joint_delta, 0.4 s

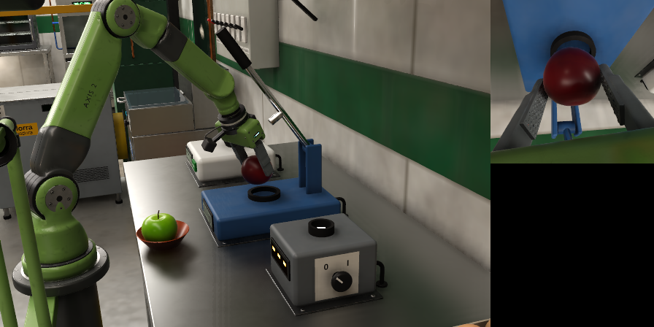R joints -26 26 105 -7 27 -6, 442 216 139, 39 19 -90, -44 90 0, 68. Camera 115 -936 544, 24 92 -31, 96 -26 -4

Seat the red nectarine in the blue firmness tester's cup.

R499500502512496487498
